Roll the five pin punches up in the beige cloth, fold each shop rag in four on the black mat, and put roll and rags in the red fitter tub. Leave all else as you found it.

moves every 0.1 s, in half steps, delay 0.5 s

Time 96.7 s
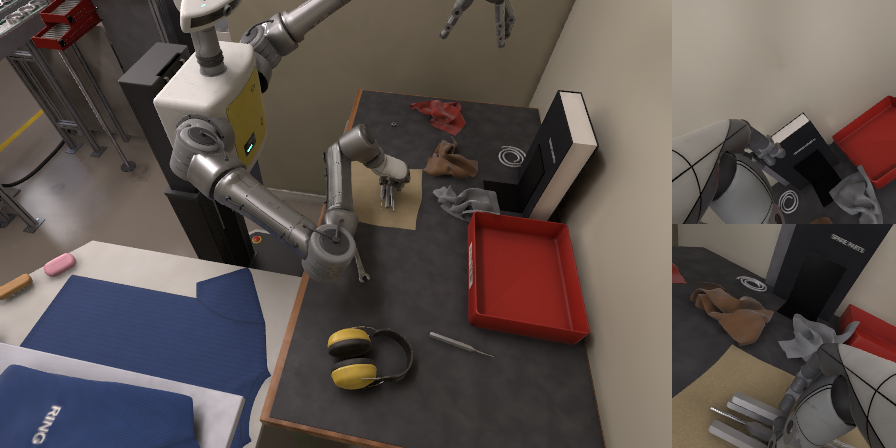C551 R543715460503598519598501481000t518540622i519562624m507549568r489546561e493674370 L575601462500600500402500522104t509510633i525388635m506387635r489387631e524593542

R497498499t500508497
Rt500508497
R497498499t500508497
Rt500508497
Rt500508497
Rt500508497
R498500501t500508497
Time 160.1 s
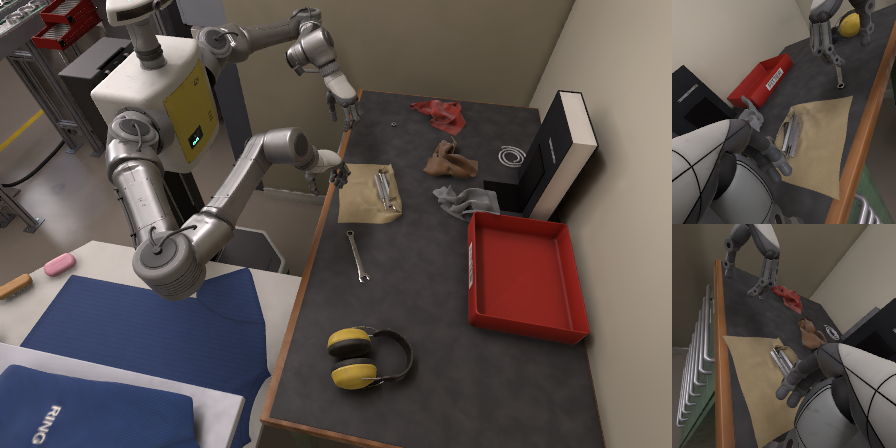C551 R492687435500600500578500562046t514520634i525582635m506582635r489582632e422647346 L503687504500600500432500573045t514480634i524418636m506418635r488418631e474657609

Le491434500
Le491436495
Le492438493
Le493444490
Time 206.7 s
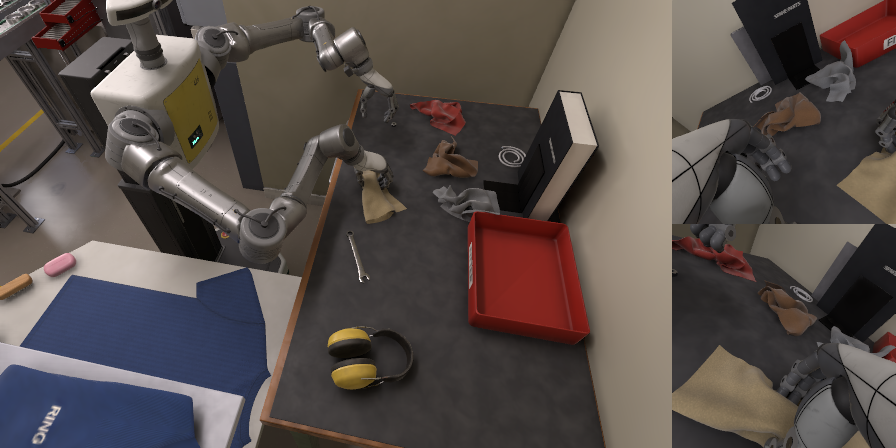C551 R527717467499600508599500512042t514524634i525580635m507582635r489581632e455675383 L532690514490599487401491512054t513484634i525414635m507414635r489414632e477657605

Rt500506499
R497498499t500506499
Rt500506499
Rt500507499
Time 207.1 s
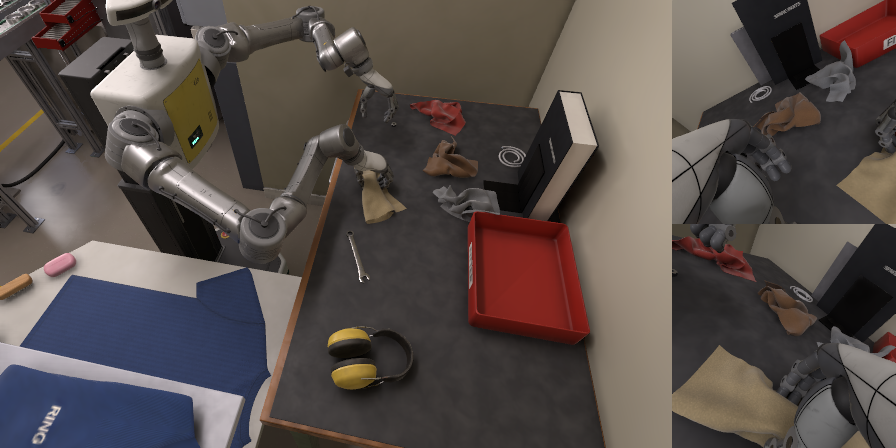C551 R527717467499600508599500512041t514523634i525580635m507582635r489580631e455675383 L532690514490599487401491512054t513484634i525414635m507414635r489414632e477657605

Rt500508499i499495500m500497499r500499500
Rt500509498m500496499
R497498499t500507499
Rt500505499m500497500
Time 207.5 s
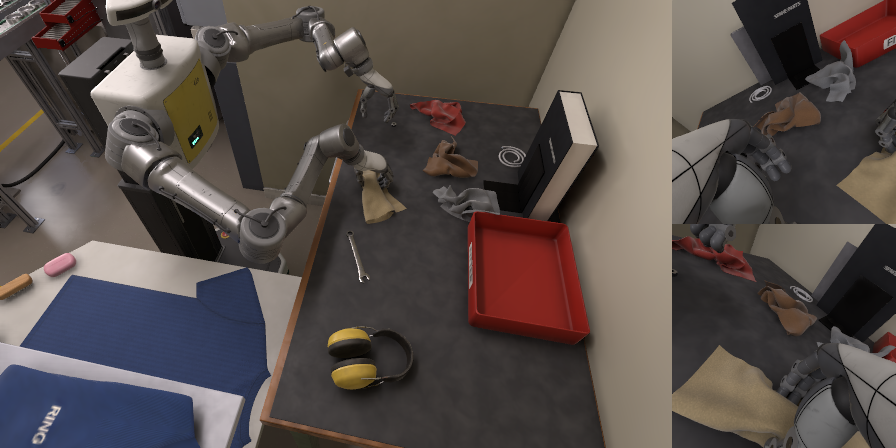C551 R527716467499600508599500512040t514524634i525580635m507581635r489580631e456675383 L532690514490599487401491512054t513484634i525414635m507414635r489414632e477657605

Rt500504500r500499500
Rt500504499m500497500
Rt500504500m500498500
Rt499498500i500502500m500502500r500504500
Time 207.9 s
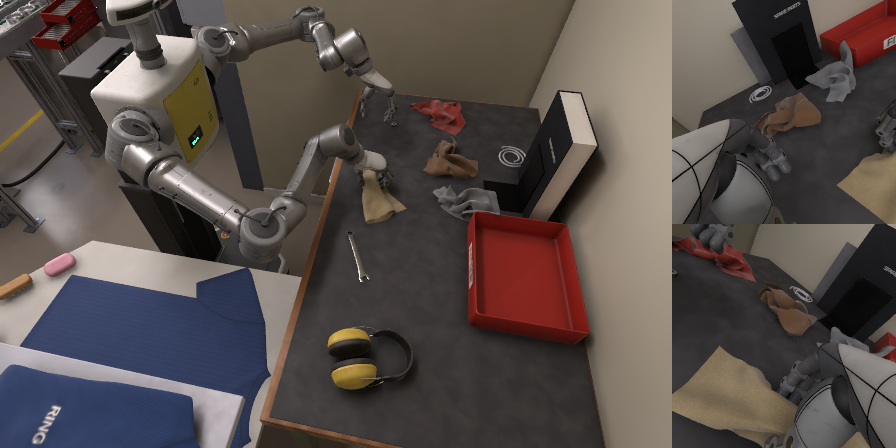C551 R527716467499600508599500512038t515526634i525579635m507581635r489579631e456675383 L532690514490599487401491512054t513484634i525414635m507414635r489414632e477657605

Rt498491500i500507500m500506500r500508500
Rt498488500i501510500m500508500r500510500
Rt498489500i501509500m500507500
Rt499494500i500505500
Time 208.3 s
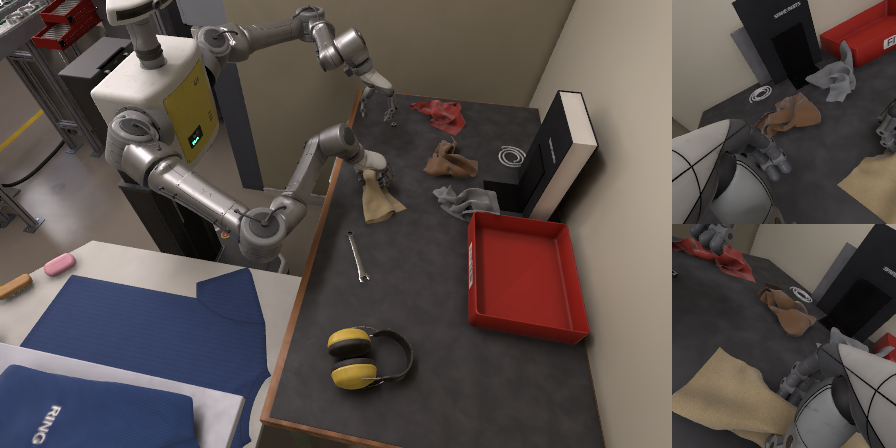C551 R527716467499600508599500512036t515526634i524578635m507580635r489578631e456675383 L532690514490599487401491512054t513484634i525414635m507414635r489414632e477657605

Ri500501500m500501500
hold
hold
hold
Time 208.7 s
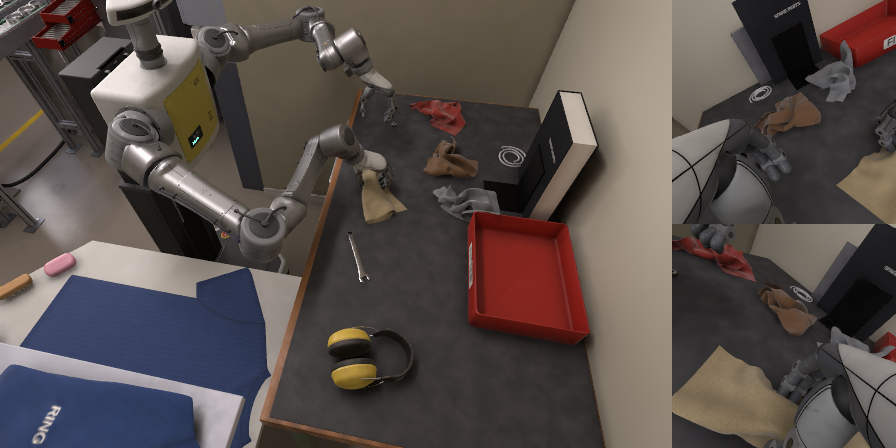C551 R527717467499600508599500512052t513517634i525586635m507586635r489587631e456675383 L532690514490599487401491512054t513484634i525414635m507414635r489414632e477657605

R497500499
R497506497
R497508497
R497506499
R497504499
R497504499501500502500
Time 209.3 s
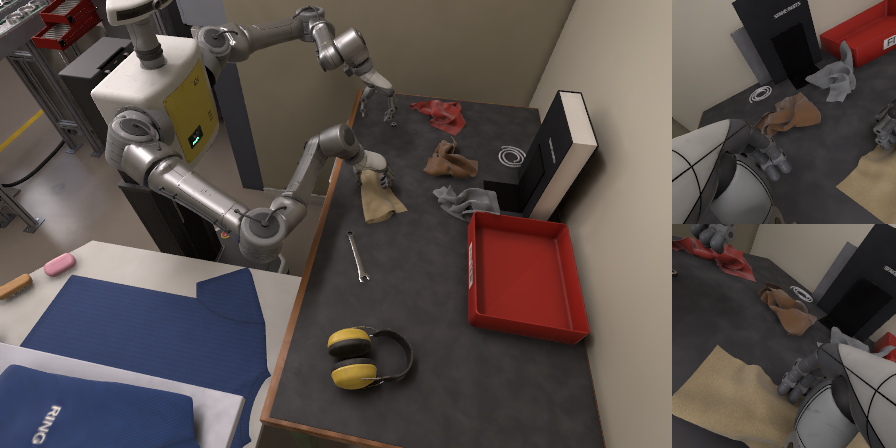C551 R527717467499600508599500512059t512513634i525588635m507588635r489589631e456675383 L532690514490599487401491512054t513484634i525414635m507414635r489414632e477657605

R499506498
hold
R497508499
hold
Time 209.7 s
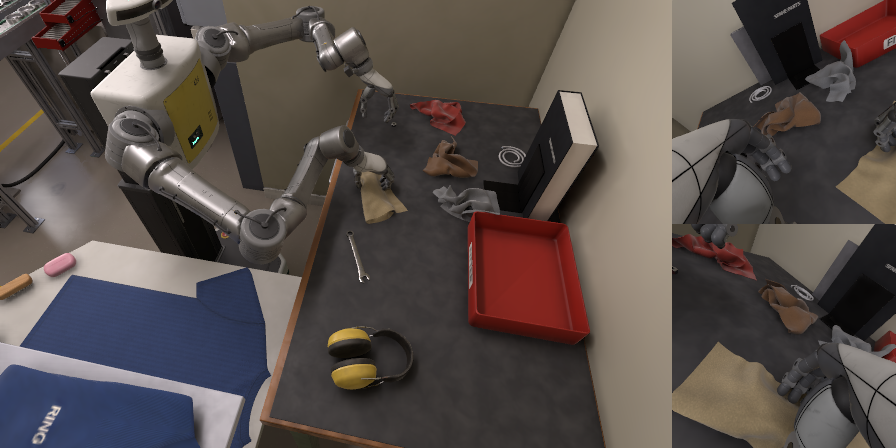C551 R527718467499600508599500512059t512513634i525588635m507588635r489589631e455676383 L532690514490599487401491512054t513484634i525414635m507414635r489414632e477657605

hold
R497498497m499502502
hold
R497500499500500500500
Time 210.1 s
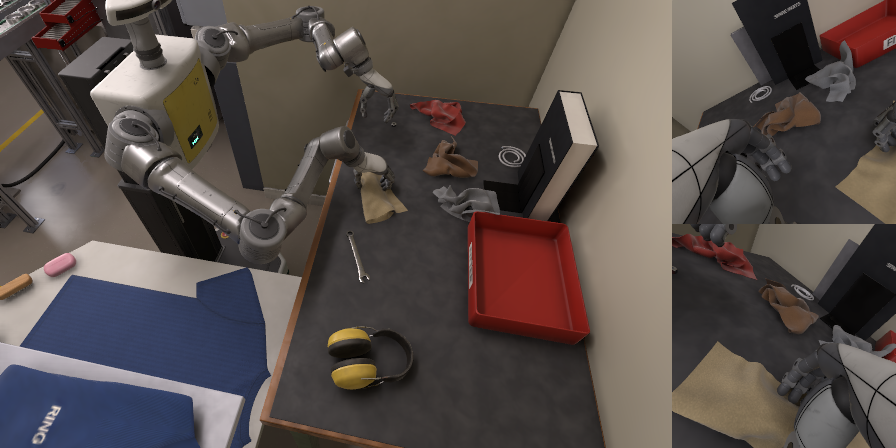C551 R527719467499600509599500512058t512513634i525588635m507587634r489589631e455676383 L532690514490599487401491512054t513484634i525414635m507414635r489414632e477657605

hold
hold
hold
R497504497t500502500i500499500m501500500r500497500
Rt500508500i500496500m501498500r500494500
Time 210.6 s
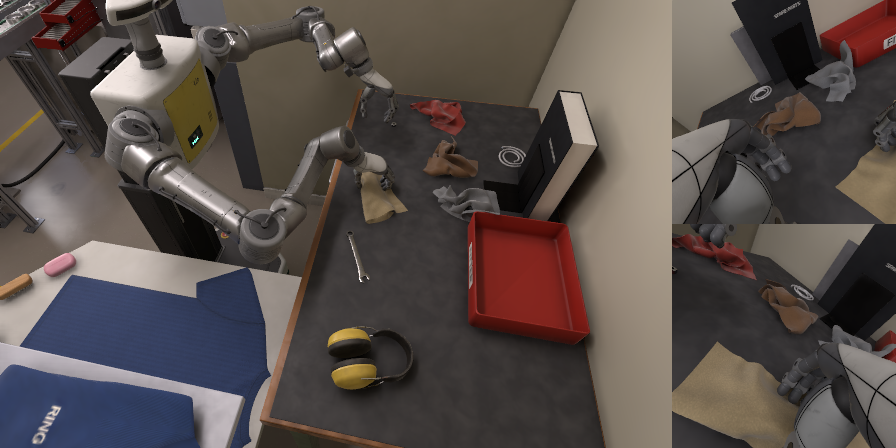C551 R527718467499600509599500512058t512513634i525588635m506588635r489589631e455676383 L532690514490599487401491512054t513484634i525414635m507414635r489414632e477657605

Rt501516498i499491499m500495499r500494500
Rt502525496i499486499m500491499r500495500
Rt501521496i499487498m500491499r500495500
Rt501515498i500491499m500494499
Rt501514498i500490499m500493499r500494500
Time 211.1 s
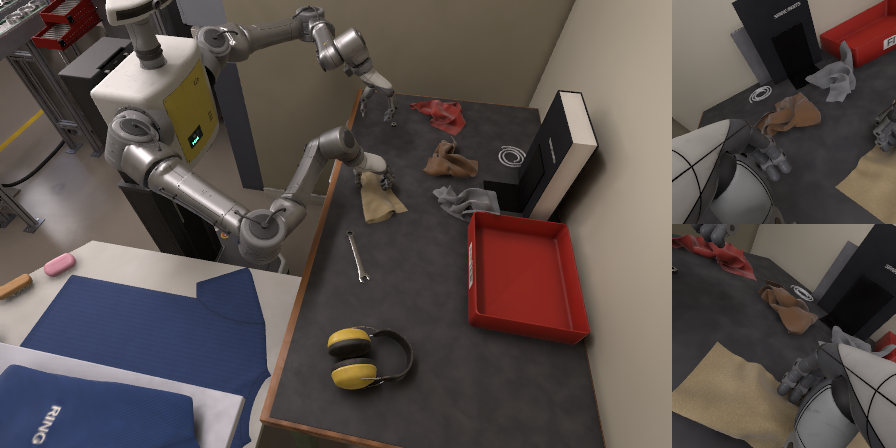C551 R527718467500600508599499512056t513515634i525587635m507588635r489586631e455676383 L532690514490599487401491512054t513484634i525414635m507414635r489414632e477657605

Rt501516497i499490499m500493499r500497499
Rt501518496i499489498m500493499
Rt501520496i499488498m500492499r500497499
Rt502521496
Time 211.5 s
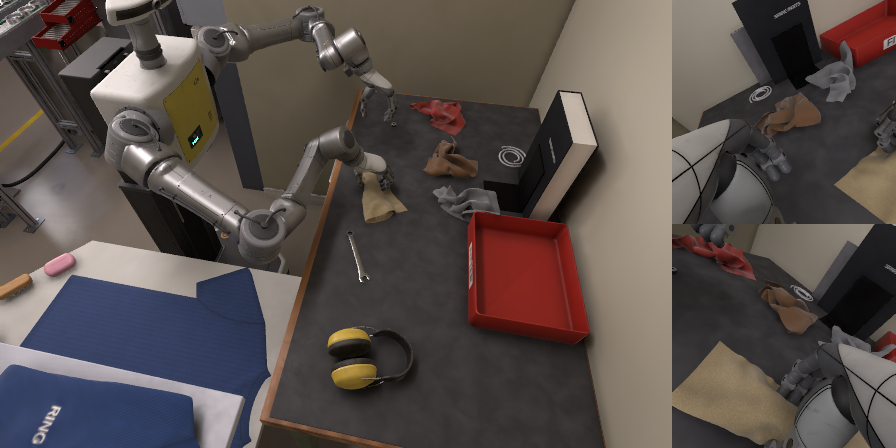C551 R527718467500600509599499512047t514521634i525583635m507584635r489583632e455676383 L532690514490599487401491512054t513484634i525414635m507414635r489414632e477657605

Rt502522495i499487498
Rt502523495i499487498m499491498
Rt502524495i499486498
Rt502525494
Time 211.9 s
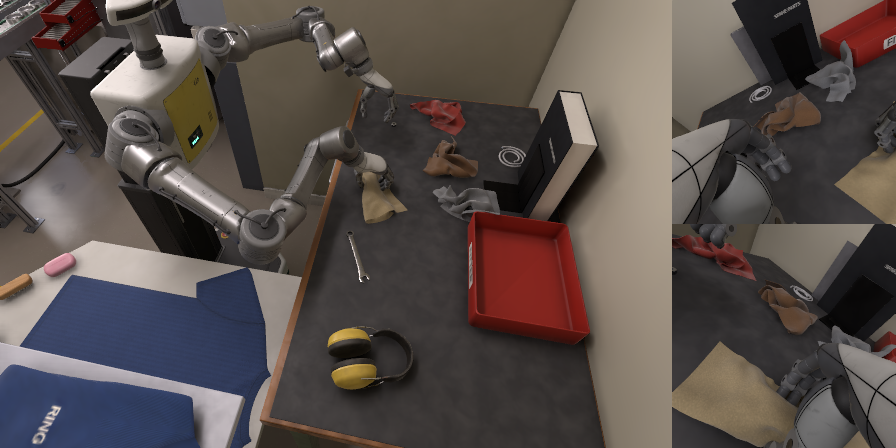C551 R527718467500600509599499512046t514520634i525582635m507583635r489583631e455676383 L532690514490599487401491512054t513484634i525414635m507414635r489414632e477657605

Rt502526494m500490498r500497500
Rt502526494i499485497
Rt502526494
Rt502526494
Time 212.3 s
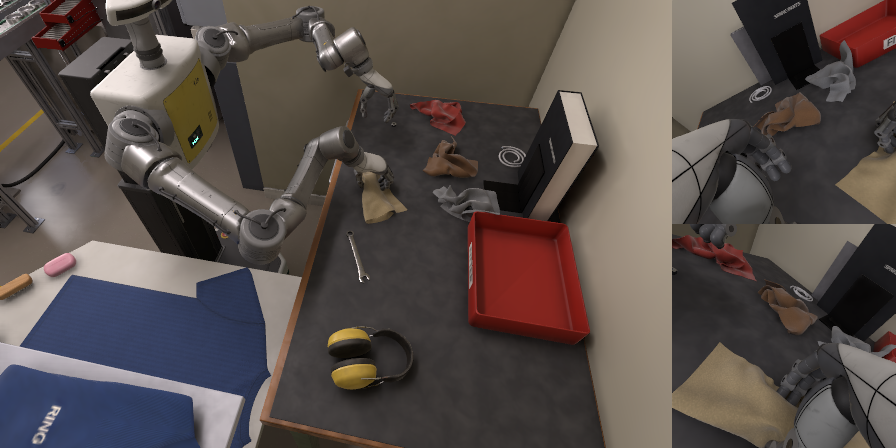C551 R527718467500600509599499512045t514521634i525582635m506583635r489582631e455676383 L532690514490599487401491512054t513484634i525414635m507414635r489414632e477657605

Rt502526493r500497500
Rt502526493
Rt502526493r500496500
Rt502526494
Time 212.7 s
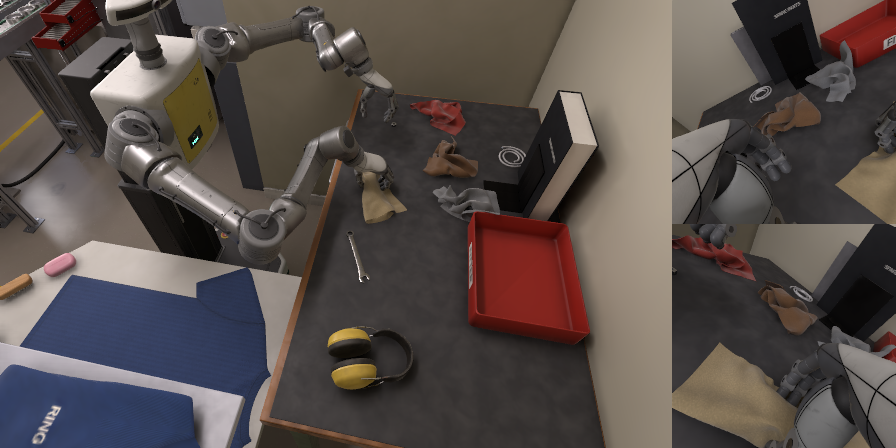C551 R527718467500600509599499512044t514521634i525581635m507583635r489582631e455676383 L532690514490599487401491512054t513484634i525414635m507414635r489414632e477657605

Rt502526494r500496499
Rt502526494
Rt502526493i499486497m500490498
Rt502526493
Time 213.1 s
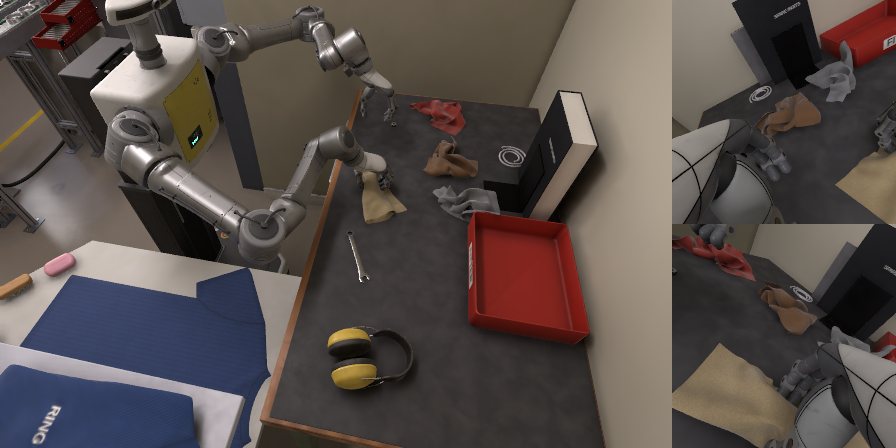C551 R527718467500600509599499512043t514522634i525581635m507582635r489582631e455676383 L532690514490599487401491512054t513484634i525414635m507414635r489414632e477657605

Rt502526493
Rt502526494i499486498
Rt502526494
R497510499500500504500t502526494
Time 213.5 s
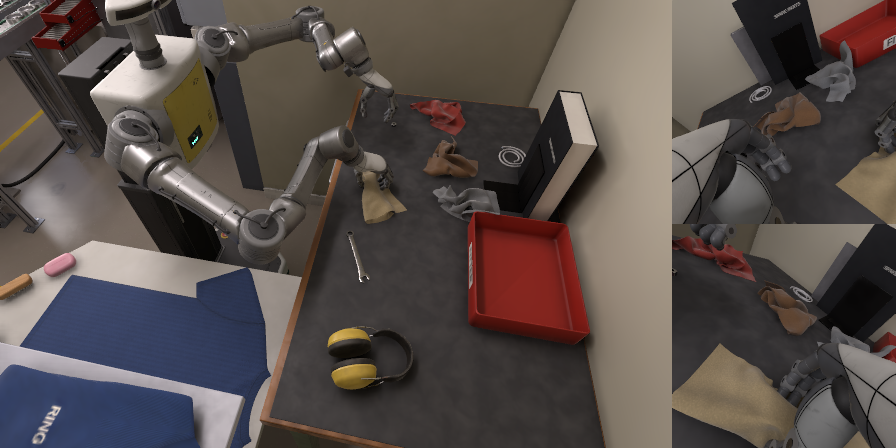C551 R527718467500600509599499512043t514522634i525580635m507582635r489581631e455676383 L532690514490599487401491512054t513484634i525414635m507414635r489414632e477657605

Rt502527493
Rt502527493
Rt502527493
Rt502527493
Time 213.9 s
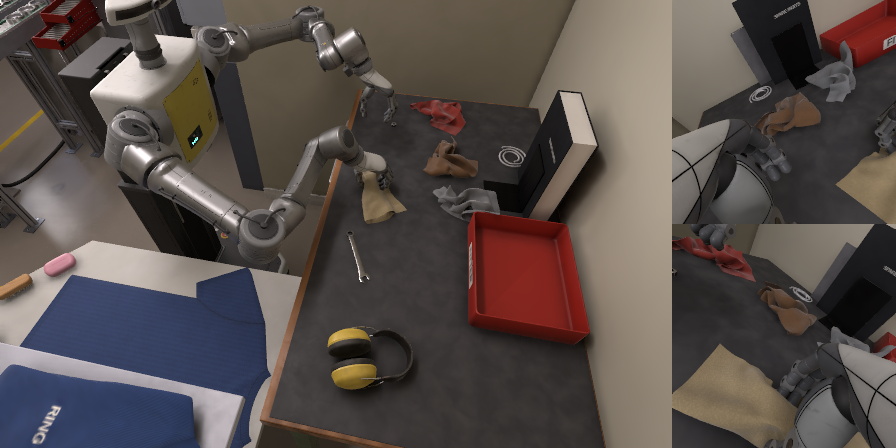C551 R527717467500600509599499512042t514522634i525579635m507581635r489580631e455676383 L532690514490599487401491512054t513484634i525414635m507414635r489414632e477657605

R496508500t502527493
R496506500t502527493
R497504497t502522495
R497500499t501517497i499492499m499494499r500499500
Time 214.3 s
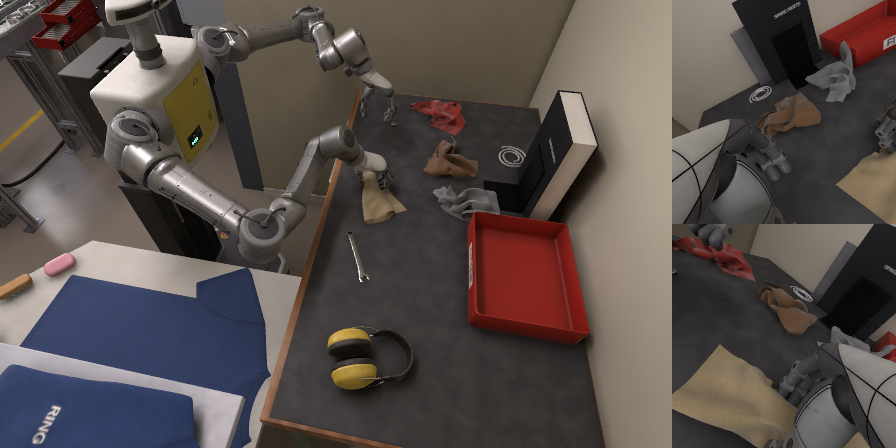C551 R527717467500600509599499512042t514522634i525579635m507581635r489580631e455676383 L532690514490599487401491512054t513484634i525414635m507414635r489414632e477657605

R497498499t501511499i499495500m499495500
R497498499t500506499i499497500m500496500
R497496499501502502500
R497494499t500505499i500497499m500495499
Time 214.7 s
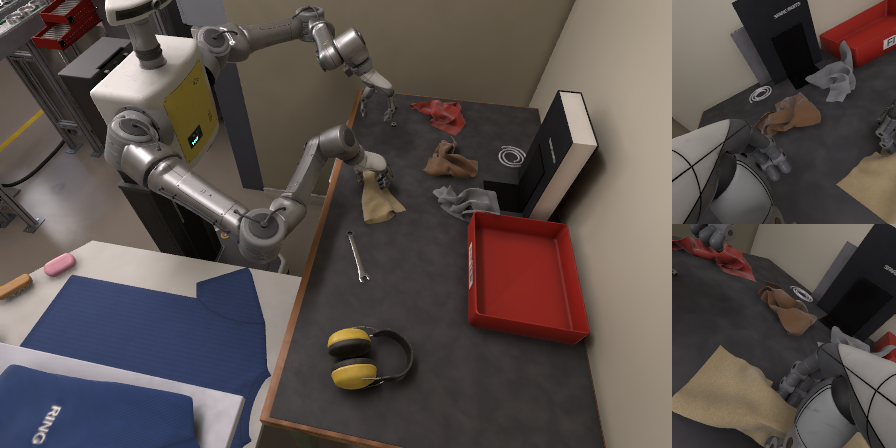C551 R527717467499600509599500512037t514525634i525577635m507579635r489579631e455675383 L532690514490599487401491512054t513484634i525414635m507414635r489414632e477657605

R497492499t500505499
R495490498t500505499
R495490498t500504499
R497492499t500503500i500498500m500498500
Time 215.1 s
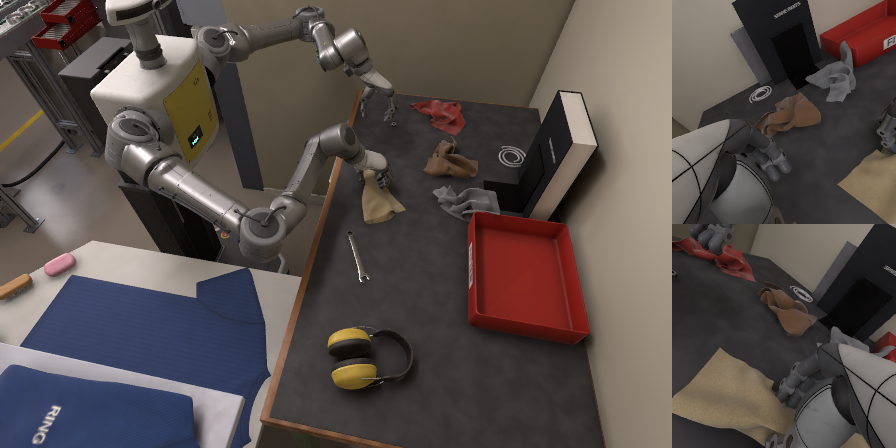C551 R527716467498600509599501512034t515527634i524576635m507579636r489579631e456675383 L532690514490599487401491512054t513484634i525414635m507414635r489414632e477657605

R499492498t500503500
Rt500504500i500497500m500498500
Rt500506499i500496500m500497500
Rt500507498i500495499m500496499
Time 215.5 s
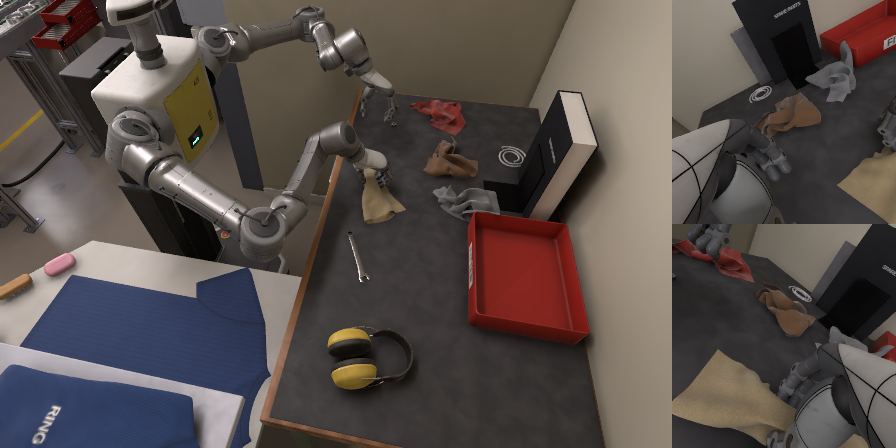C551 R527714467498600509599501511026t516531633i524573634m506574635r489579631e456674383 L532690514490599487401491512054t513484634i525414635m507414635r489414632e477657605

Rt500507498i500495499m500496499r500499500
Rt500507498i499495499m500496499
Rt499506499
Rt499506499i499496500m500497500r500499500
